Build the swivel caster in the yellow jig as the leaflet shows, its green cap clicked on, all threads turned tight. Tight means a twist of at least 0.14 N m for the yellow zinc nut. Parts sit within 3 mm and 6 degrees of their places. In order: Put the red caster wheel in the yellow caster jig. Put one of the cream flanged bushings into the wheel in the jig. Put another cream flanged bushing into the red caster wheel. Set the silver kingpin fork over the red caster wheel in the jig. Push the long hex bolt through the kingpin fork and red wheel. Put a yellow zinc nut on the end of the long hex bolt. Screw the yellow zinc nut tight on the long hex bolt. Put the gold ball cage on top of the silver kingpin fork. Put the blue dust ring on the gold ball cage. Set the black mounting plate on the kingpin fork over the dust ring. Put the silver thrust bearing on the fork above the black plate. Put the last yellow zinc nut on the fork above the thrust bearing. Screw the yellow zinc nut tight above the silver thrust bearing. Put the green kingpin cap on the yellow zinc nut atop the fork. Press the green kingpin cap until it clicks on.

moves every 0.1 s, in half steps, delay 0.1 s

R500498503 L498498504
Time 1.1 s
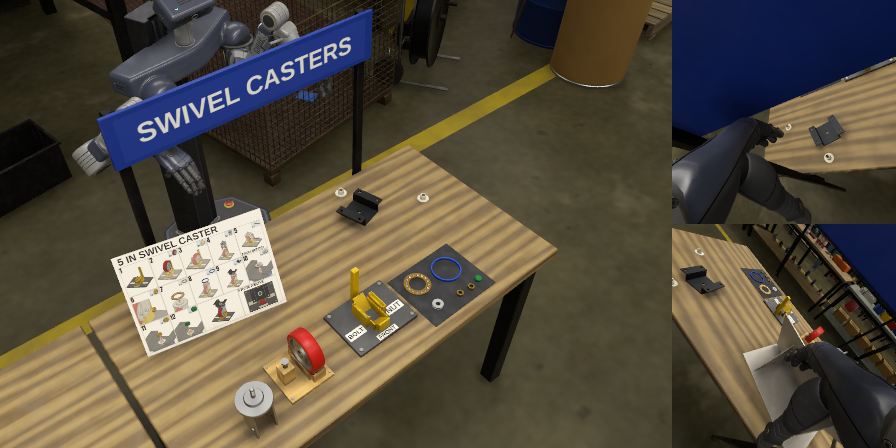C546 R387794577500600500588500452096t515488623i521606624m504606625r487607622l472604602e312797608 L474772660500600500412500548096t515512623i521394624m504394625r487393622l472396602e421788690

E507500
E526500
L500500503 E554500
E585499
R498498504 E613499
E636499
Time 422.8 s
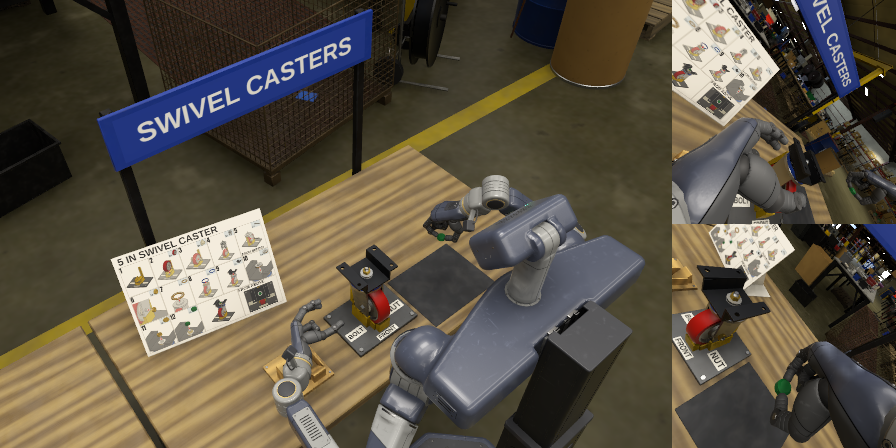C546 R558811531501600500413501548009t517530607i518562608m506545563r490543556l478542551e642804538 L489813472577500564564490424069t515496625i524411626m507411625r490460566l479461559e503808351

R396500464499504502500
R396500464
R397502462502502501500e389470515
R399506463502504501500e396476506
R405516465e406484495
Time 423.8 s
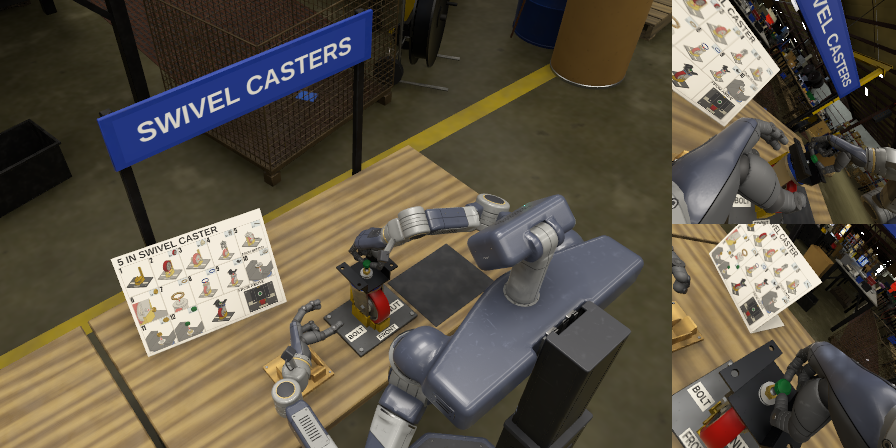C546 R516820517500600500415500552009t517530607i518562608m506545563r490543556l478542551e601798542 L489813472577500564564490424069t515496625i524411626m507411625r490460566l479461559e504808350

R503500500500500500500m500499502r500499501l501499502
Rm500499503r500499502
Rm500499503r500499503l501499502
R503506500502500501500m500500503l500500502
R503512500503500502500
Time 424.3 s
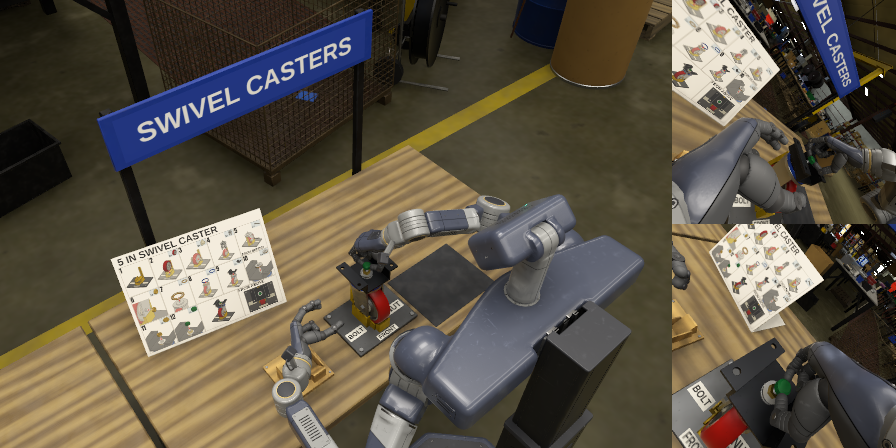C546 R516820517500600500415500552008t517530607i518562608m506544566r490542559l479540553e601799542 L489813472577500564564490424069t515496625i524411626m507411625r490460566l479461559e503808350

R504514498
R504512501t500501499i501497498
Rt500501500i500499500
Rt500499500i500501500
Rt500497500i500502500
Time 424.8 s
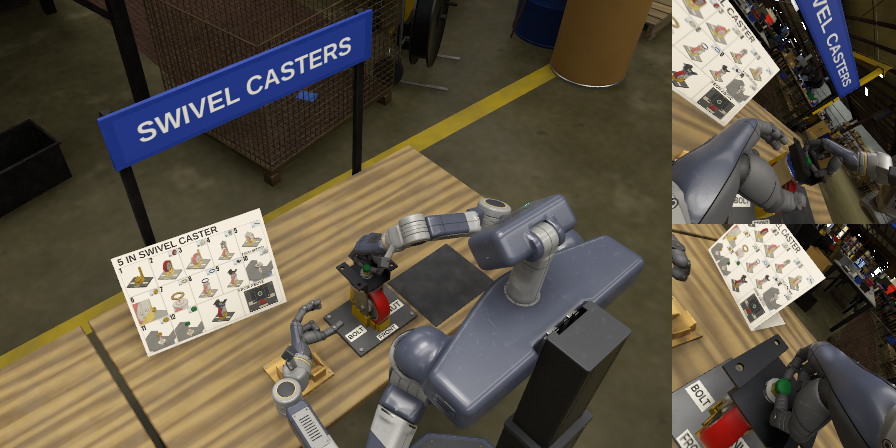C546 R516823517499600501415499552009t518530607i518563608m506544567r490542560l478541554e602800542 L489813472577500564564490424069t515496625i524411626m507411625r490460566l479461559e503808350

Rt500496501i500503500
Rt499495501i499504500
Rt499496500i499506500m500499503r500500502l500500502
Rm500499505
Rm500499505
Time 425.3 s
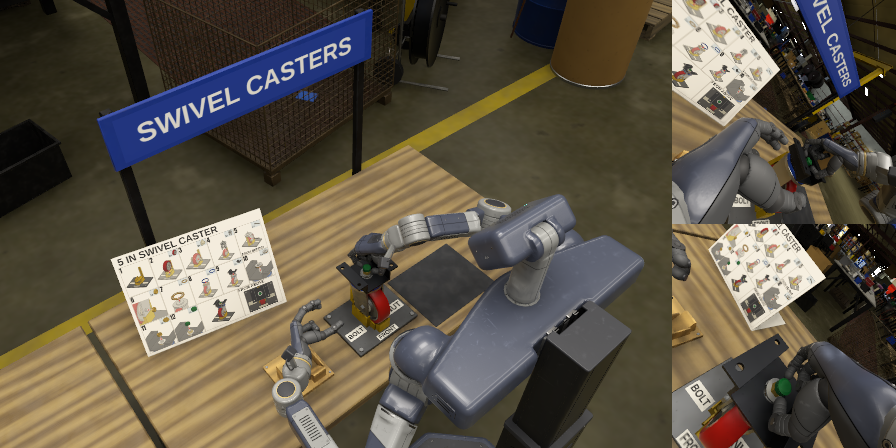C546 R516823517499600501415499552017t517524607i517569608m506544569r490542561l478541555e602800542 L489813472577500564564490424069t515496625i524411626m507411625r490460566l479461559e503808350

Rm500500504r500500502l500500502
hold
Ri500499500r500500502
Rr500500502
Rl501499501
Rr500499501
R501498498r500499501
R500490497498500499500l500499501
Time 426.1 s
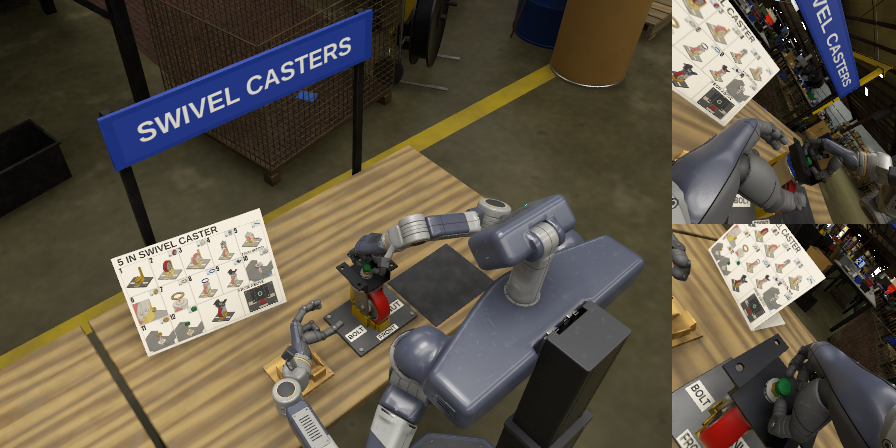C546 R516823517499600501415499552018t517523607i517570608m506543574r490541565l479540558e602800542 L489813472577500564564490424069t515496625i524411626m507411625r490460566l479461559e503808350

R501480496497500498500r500499501
R502478497
R503480500
R502488501
hold
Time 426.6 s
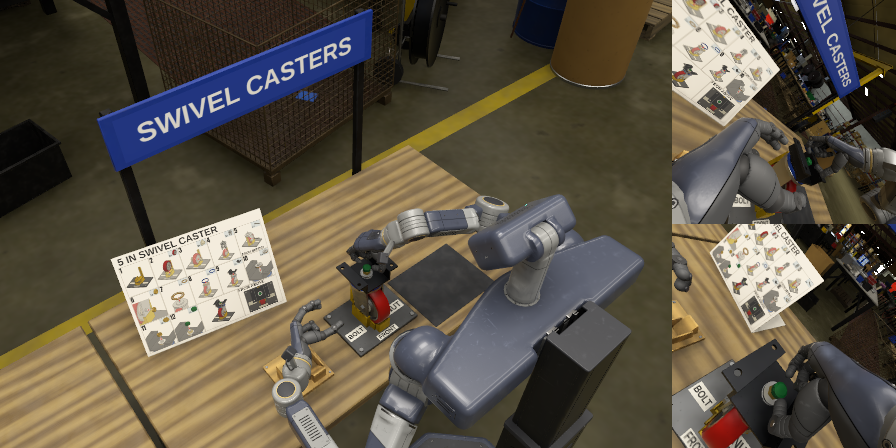C546 R516819516500600500415500552018t517523607i517570608m506543574r490540566l478539559e600798542 L489813472577500564564490424069t515496625i524411626m507411625r490460566l479461559e503808350

R503498500
Rt501504500i501495500
Rt501505500
Ri501494500
Rt500503500i500495500
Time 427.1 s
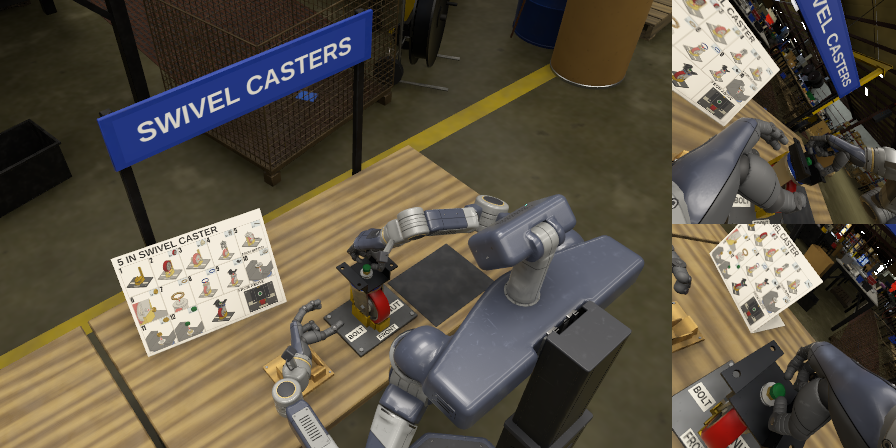C546 R516818516500600500415500552012t517528607i518565608m506543574r490540566l478539559e600798542 L489813472577500564564490424069t515496625i524411626m507411625r490460566l479461559e503808350

Ri500495500
Rt500502500i500495500
Rt500503500i500494500
Rt500504500i500494500
Rt500504500i501494500
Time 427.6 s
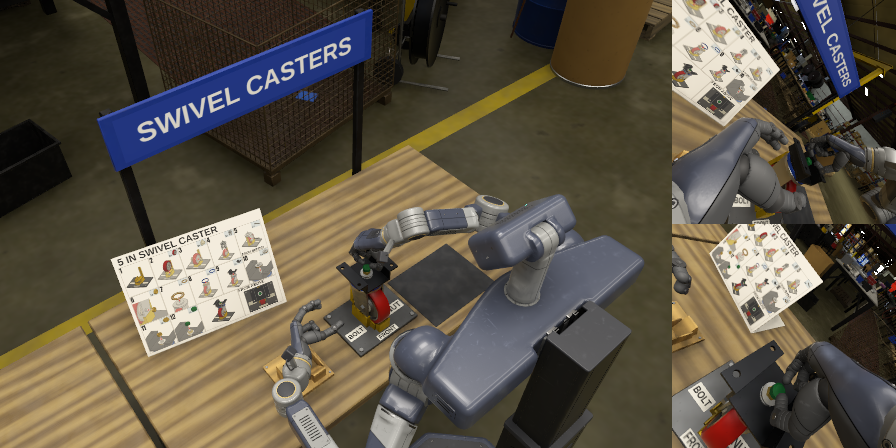C546 R516818516500600500415500552004t517532607i518557609m506543574r490540566l478539559e600798542 L489813472577500564564490424069t515496625i524411626m507411625r490460566l479461559e503808350

Rt500504499i501494499
Rt500504499
hold
R503500500t500503500
R503504500t500503500e503496502
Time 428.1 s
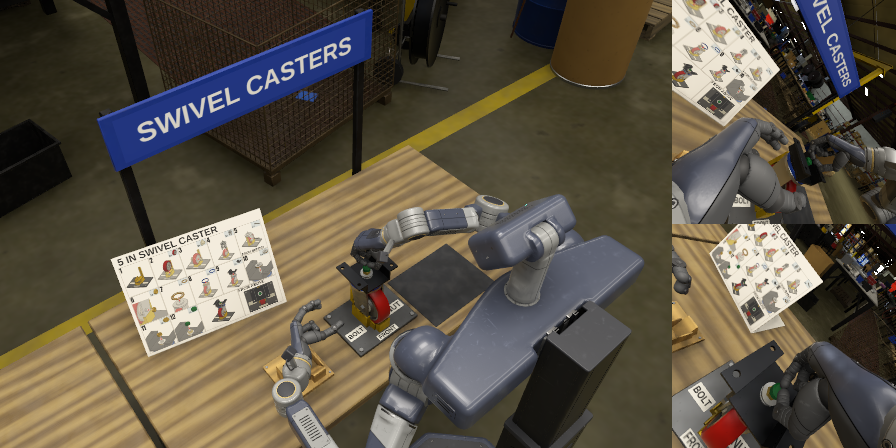C546 R516819516500600500415500552000t517537606i519551608m506543574r490540566l478539559e600798542 L489813472577500564564490424069t515496625i524411626m507411625r490460566l479461559e503808350

R503510500t500503500
R503512500t500504500
R503514500t500505500
R503516500t500503499i500497499
R503520500t502508495i502491495m500500498r500500498l501501498
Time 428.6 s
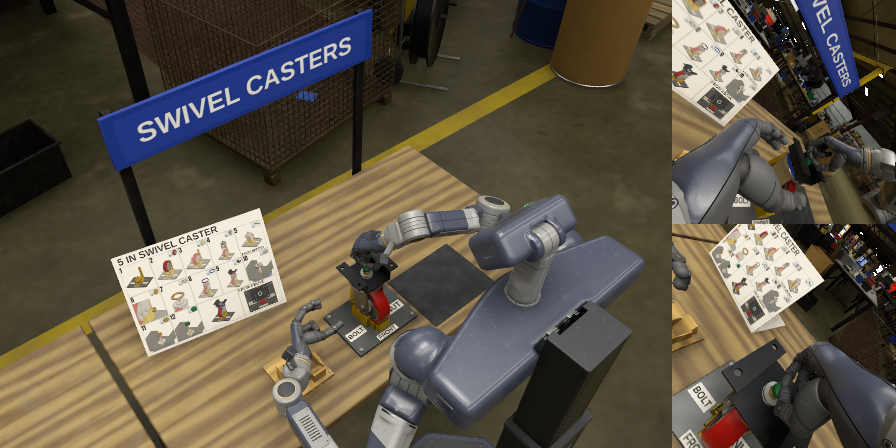C546 R516820516499600500415499552000t517541606i519551607m506543574r490540566l478539559e601798542 L490813472577500564564490424069t515496625i524411626m507411625r490460566l479461559e503808350

R504526501t503514491i503486491m500500497r500500497
R504530501t503516490i503484490m500500497l501501497
R506534499i503485491m500500497r500500497
R506538499m500500497r500500497l500500498
Rm500500497l500500498
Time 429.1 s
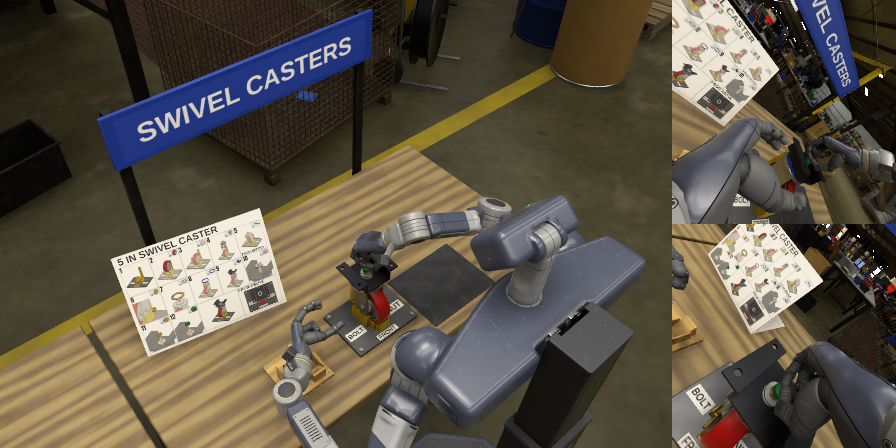C546 R516821517498600501415498552000t517540604i520551605m506543570r490540562l479540556e601800542 L490813472577500564564491423069t515496625i524411626m507411625r490460566l479461559e503809351

Rm500500497r500500497l500500498
R506524499m500500497l500501498
R506510499m500500497r500501497l500501498
R504496498m500500497l500501498
R504486498t503516491
